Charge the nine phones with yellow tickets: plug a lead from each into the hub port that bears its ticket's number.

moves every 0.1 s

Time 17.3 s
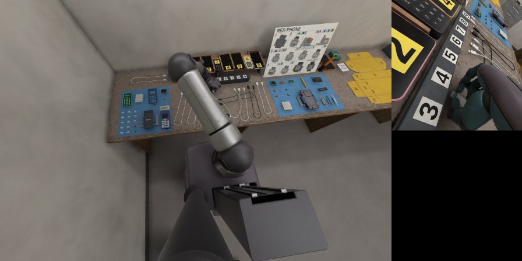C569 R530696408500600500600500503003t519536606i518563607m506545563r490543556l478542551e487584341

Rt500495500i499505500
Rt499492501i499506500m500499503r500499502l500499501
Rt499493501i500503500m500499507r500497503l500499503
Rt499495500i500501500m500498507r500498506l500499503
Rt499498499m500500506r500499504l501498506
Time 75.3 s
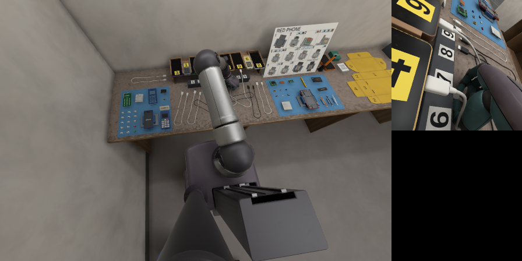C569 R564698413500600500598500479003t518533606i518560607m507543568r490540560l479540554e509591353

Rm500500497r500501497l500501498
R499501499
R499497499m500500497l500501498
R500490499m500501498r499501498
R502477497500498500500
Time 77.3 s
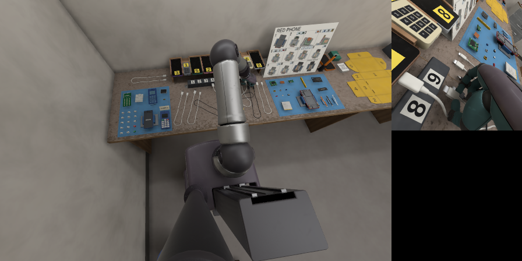C569 R591692414499600503599500513004t518533606i518560608m507545563r490543556l478542551e523582353

hold
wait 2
R499500500499498498500
R498500501498496496500
R498500502498496496500
R498500503
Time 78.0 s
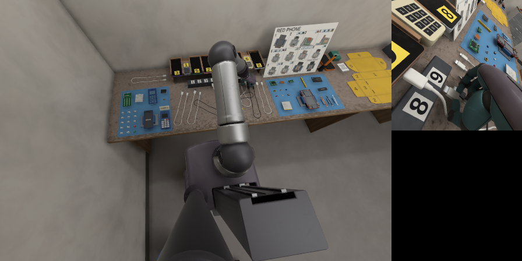C569 R591693415502600502599498515004t518533606i518560608m507545563r490543556l478542551e522584353

R499500503499499499500
R500499502
R500499502
R500499502500500499500
R499499504500500498500
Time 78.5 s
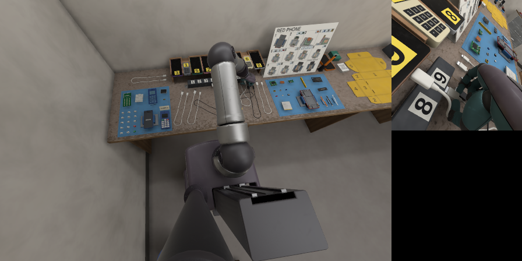C569 R590693416503600501599497516004t518533606i518560608m507545563r490543556l478542551e521585354

R498499505501500497500
R497499507
R496500508
R497499508
hold
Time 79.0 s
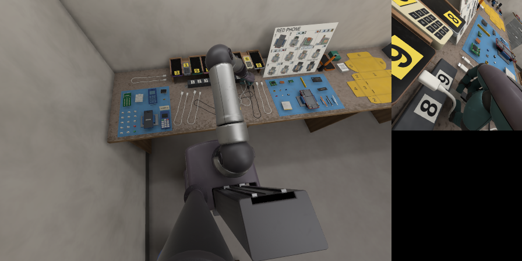C569 R590693418506600501599494516004t516534606i518561608m507545563r490543556l478542551e520587354

hold
R498499502
hold
hold
hold
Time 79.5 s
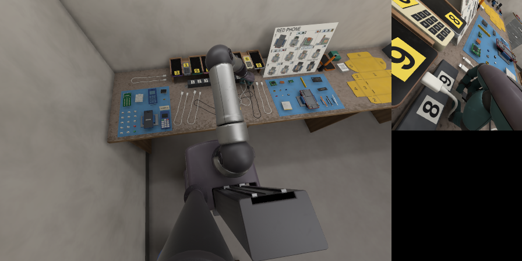C569 R590693418506600501599494516004t516534606i518560608m507545563r490543556l478542551e520588354

hold
hold
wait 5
R498499502500499497500t503514492i503485491
R497499502501499494500t503517490i504482489
R497498503501499492500t503518490
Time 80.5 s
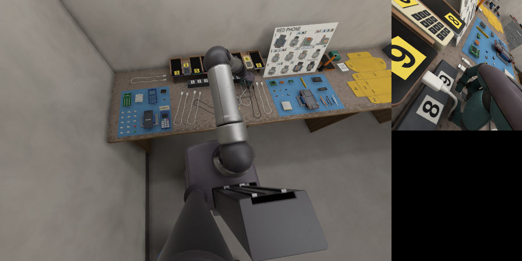C569 R590693418509600501598490516004t516534606i519561608m507545563r490543556l478542551e518589354

R496498504
R497499503500500499500i504481488
R498500504500500505500
R498500504500500509500e525486501
R498499505499499510500e529485501
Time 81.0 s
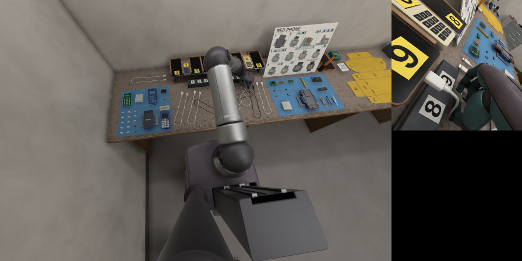C569 R590693419507600501598493516004t516534606i518561609m507545563r490543556l478542551e518589355

R497498505500499505500e514492500
R496498505501499499500
R495498506
hold
hold
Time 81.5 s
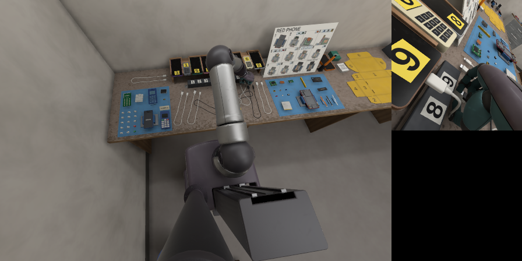C569 R589693420507600501599493516004t516534606i518561609m507545563r490543556l478542551e520588355

hold
hold
R496498504500499501500
hold
hold
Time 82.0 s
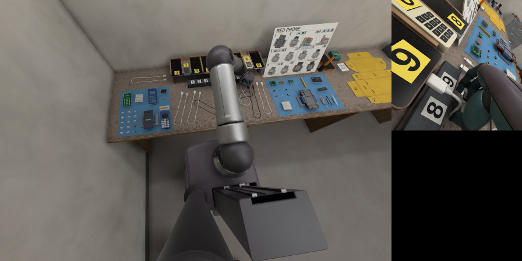C569 R589693420506600501599494516004t516534606i518561609m507545563r490543556l478542551e520588355

hold
hold
R499499502
R501499500501500499500t503513493i503486491m500499502r500499502l501499501
R502500499t502503499i501496496m500498507r500499504l501499503
Rt502496500i500503499m500500508r500496507l501498507
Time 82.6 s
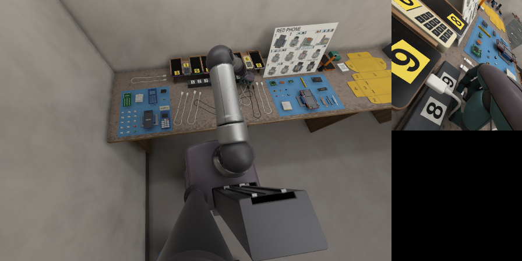C569 R590693419507600501599493516003t516534606i518561608m507544566r490542558l479541552e520588355

R501499500500500500500t501494500i499504499m500500509r500498507
R501499499t501494501i499505500r500499505
R502499493499501502500i500502500r500500502l500500502
R503499488499502504500t500499500r500500502
R503498484499502505500t500501500l500499501
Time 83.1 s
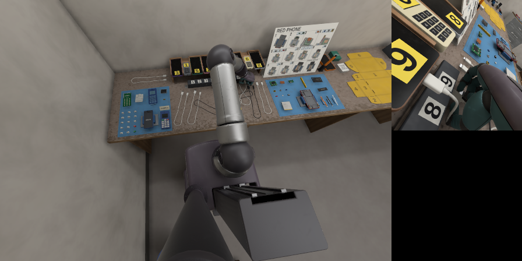C569 R590693418505600501599495515012t518528607i518566608m507544574r490540565l479540559e521587354

R503498483499502506500
hold
R501499493
hold
Rt500504500i500495500
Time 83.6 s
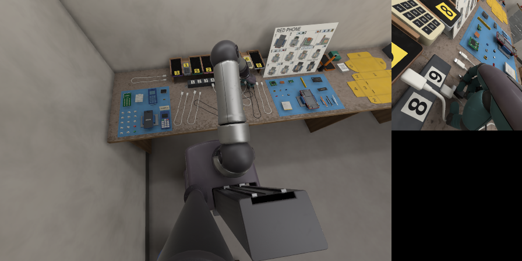C569 R591693414500600500599500513011t518529607i518566608m507544574r490540566l478539560e524583353

hold
Rt500504500i501495500
R500499499i501495500
Rt500502500i501495500
Rt500502500i500495500
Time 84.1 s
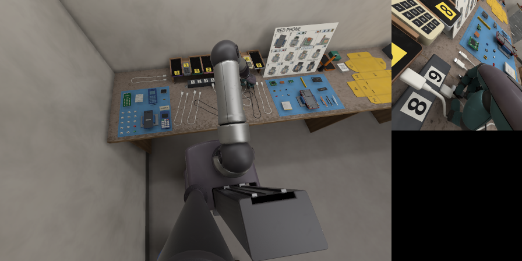C569 R591693414500600500599500513002t518534607i519558608m507544574r490540566l478539560e524583353

Rt500503500i500495500
Rt500503500i500495500
Rt500503499i501495499
Rt500503500i501495499
Rt500504500i501496499
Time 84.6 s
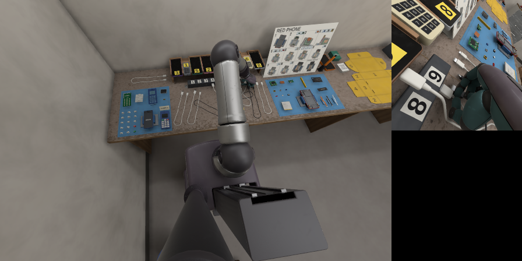C569 R591693414500600500599500513000t518538607i519551608m507544574r490540566l479539560e524583353

R499499502t500504500
R498498505t500506499
R497497508t500505497i501494496m500500499r500500499l500500499
R496496511t501510493i502490492m500500497r500500497l501500497
R496496512501500500500t502514490i502486489
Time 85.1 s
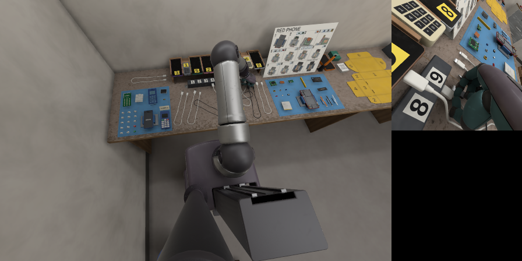C569 R590693415500600499599500513000t517539608i520551609m507544573r490540565l479539558e524584354

R495496513m500500497r500500497l501501497
R495497512m500500497r500500497l501501497
R495499512m500500497r500500497
Rm500500497r500500497l500500498
R496499508m500500497r500500497l500500498
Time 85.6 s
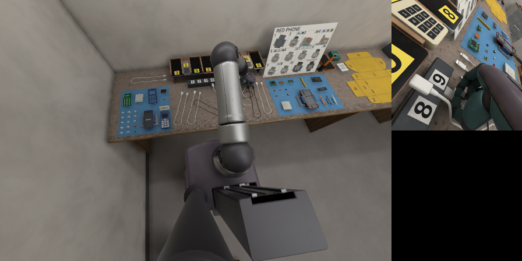C568 R590693417500600499599500512000t517539607i519551609m507544568r490540560l479540554e524585355

Ri503486490m500500497l500500498
Rm500500497r500501498l500501498
Rm500500497
Rl500501499
R497499505t502512492i502489491
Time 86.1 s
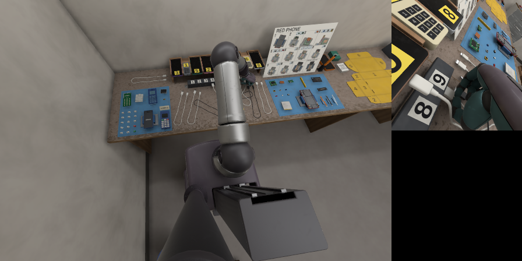C568 R590693417500600499599500512000t517539607i519551609m507544564r490541557l479541551e524585355

R499499500500500500500t502503496i501500496m500500504r500499502l501499502
R500499498t501491499i499512499m500500506r500500506l501498506
Rt500486501i498516500m500500506r500500506l500499504
R500499498t500486502i498516501m499500506r500500504l500499503
Rt500493500i498510500m499500505l500500502
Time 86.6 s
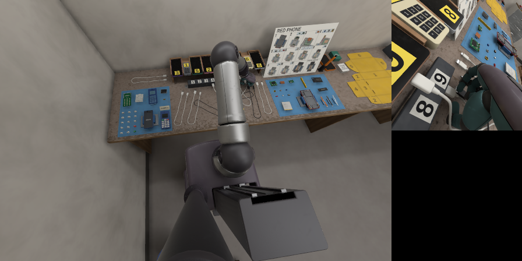C569 R590693416500600499599500512013t517527607i518567608m506544571r491540563l479539556e524584354

R500496497t500498499i499502500r500500502
R500493497i500498500l500500502
R502488495501497500500l500500502
R506484491501494500500r499500501
R511486487501489500500
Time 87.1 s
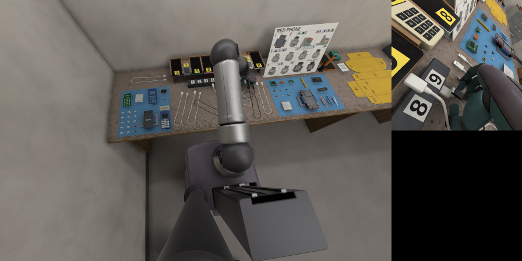C569 R591690414500600500599500515016t517525606i517568608m506544574r490540565l479539559e524581353

R517494483500486500500
R518502482500485500500
R516506484500486500500
R511505488500490500500
hold
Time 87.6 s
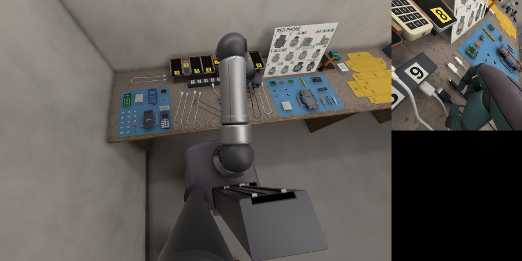C569 R597690409500600500595500533016t517525606i517568608m506544574r490540566l479539560e528575351

hold
hold
hold
R502505500500502500500
R503511501500503501500t500501500
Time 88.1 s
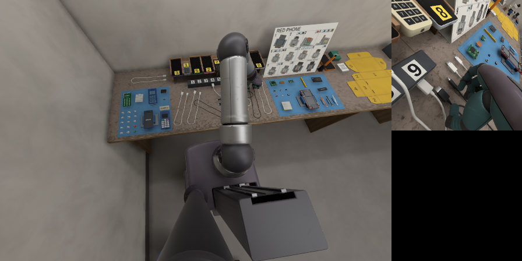C569 R597691408500600500594500534015t517526606i517568608m506544574r490540566l479539560e529576351

R502515502500503501500
R499515503
R496511504
R494508504
R494505502
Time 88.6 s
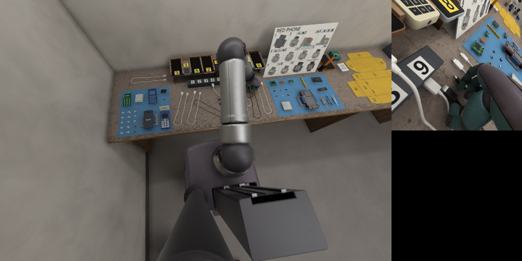C569 R597696410499600500595501532015t517526606i517568608m506544574r490540566l479539560e529580353

R494504499
R496503498
R497502498
Ri500499500
hold
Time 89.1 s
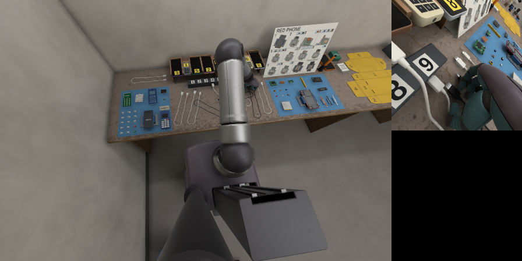C569 R595697410500600500595500532014t517527606i517568608m506544574r490540566l479539560e528581353

Rt500499501
Rt500504500i500495500
Rt500504500
Rt500504500i500495500
Ri500495500
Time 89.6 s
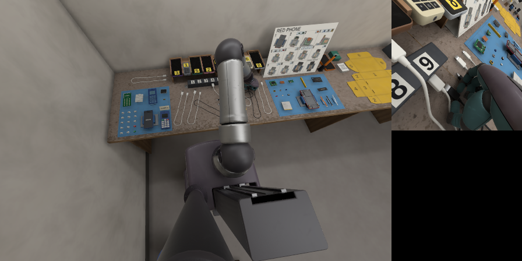C569 R595697409499600500595501532008t517531606i518563608m506544574r490540566l479539560e528582353

Rt500502500i500495500
Rt500502500i500495500
Rt501501499i501497498
Rt501507497i502492496m500500498r500501498l500500498
Rt501512494i502488493m500500497r500500497l501500497
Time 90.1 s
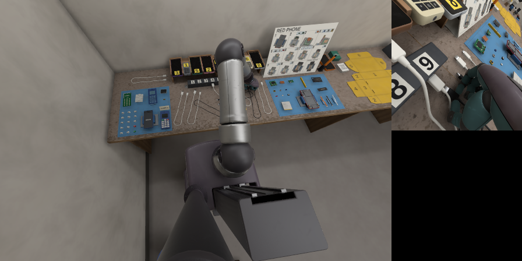C569 R595697409499600500595501532004t517532606i519559608m506544573r490540565l478539558e528581353

Rt502513494i502488494m500500497
Rt502513494m500500497r500500497l501501497
Ri503487493m500500497r500500497
Rm500500497l500500498
Rt502513493m501500497r500501497l500500498
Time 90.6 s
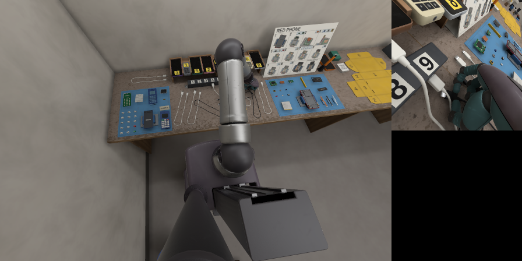C569 R595697409499600500595501532003t516533607i525558608m506544568r490540561l479540555e528581353

hold
Rm500500497r500501497l500501498
hold
hold
Rt503513493i495488493m500501498r500501499l500501499
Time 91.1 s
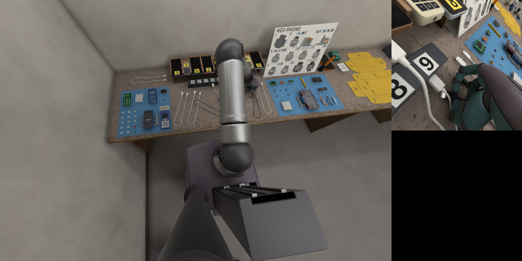C569 R595697409499600500595501532003t516533607i526558608m506544564r490541557l478541552e528581353

hold
hold
Ri499486492r500501499l500500499
hold
R501499498500502500500
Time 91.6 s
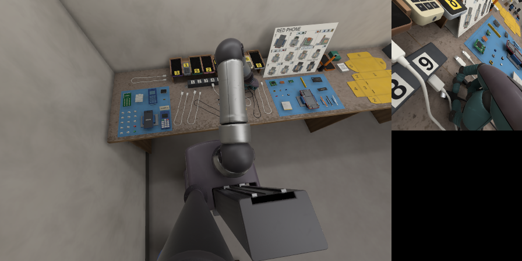C569 R595697409499600500595501532003t516533607i525558609m506545563r490542556l478542551e528581353

R503498496500504500500
R506491492500509499500
R507480487500514499500
R497468485501515500500
R481457486500512500500
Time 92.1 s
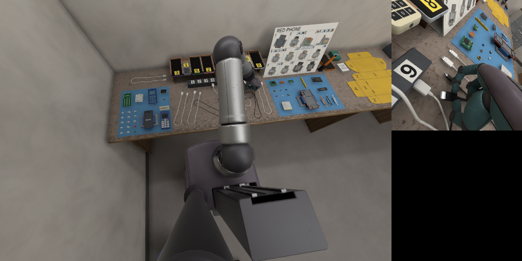C569 R596690406500600500598500517003t515534607i526557609m506545563r490543556l478542551e526579352

R461459488500507500500
R443471491e459473480
R433485491
R428494492
R429501495
